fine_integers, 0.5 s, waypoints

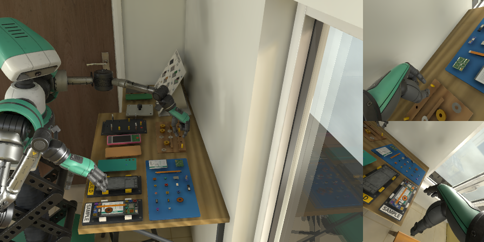R 322 -436 1028, 0 0 -100, 100 0 0, 96, tips 15 -12 123, 21 106 124, 4 106 125, -13 107 122, -28 104 102. L 702 12 931, -1 -1 -100, -93 37 1, 7, tips 15 -31 124, 15 -63 126, 6 -44 75, -10 -40 66, -22 -39 60. Base. Camera 495 -1339 1761, 13 87 -48, 99 -14 3
32238,-43557,102801,22195,22205,19,9600,1494,-1202,12307,2112,10564,12424,394,10632,12533,-1255,10667,12163,-2815,10435,10223,70186,1180,93130,17485,-25886,63,731,1494,-3097,12431,1522,-6279,12565,640,-4378,7454,-1013,-4040,6608,-2171,-3867,5971,0,0,0

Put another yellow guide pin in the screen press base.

32209,-43493,102852,22194,22204,26,9600,1492,-1200,12307,2113,10562,12425,393,10631,12533,-1256,10666,12164,-2815,10434,10224,71256,582,88523,17946,-25647,182,693,1502,-3050,12433,1500,-6283,12486,636,-4391,7458,-1016,-4049,6617,-2145,-3862,5973,1,-13,-1
